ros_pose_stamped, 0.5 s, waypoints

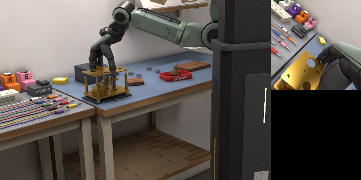R 341 431 115, 0 -1 -100, 83 56 0, 100, tips 19 -3 149, 27 117 150, 5 115 150, -16 114 145. Base. Camera -1268 537 510, 95 -14 -29, -15 -99 -4
pose: {position: {x: 0.3407, y: 0.4312, z: 0.1148}, orientation: {x: 0.471, y: 0.882, z: -0.003, w: 0.003}}
gripper: {position: 0.0998}
thumb: {thumb_x: 0.0190, thumb_y: -0.0028, thumb_z: 0.1488}
index: {index_x: 0.0271, index_y: 0.1169, index_z: 0.1500}
middle: {middle_x: 0.0048, middle_y: 0.1153, middle_z: 0.1498}
ring: {ring_x: -0.0164, ring_y: 0.1140, ring_z: 0.1452}
base: {forward: 0.0000, left: 0.0000, turn_left: 0.000}

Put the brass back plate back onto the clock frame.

pose: {position: {x: 0.3392, y: 0.4311, z: 0.1139}, orientation: {x: 0.468, y: 0.884, z: -0.003, w: 0.009}}
gripper: {position: 0.0848}
thumb: {thumb_x: 0.0195, thumb_y: 0.0302, thumb_z: 0.1489}
index: {index_x: 0.0263, index_y: 0.0986, index_z: 0.1518}
middle: {middle_x: 0.0050, middle_y: 0.1063, middle_z: 0.1497}
ring: {ring_x: -0.0161, ring_y: 0.1087, ring_z: 0.1456}
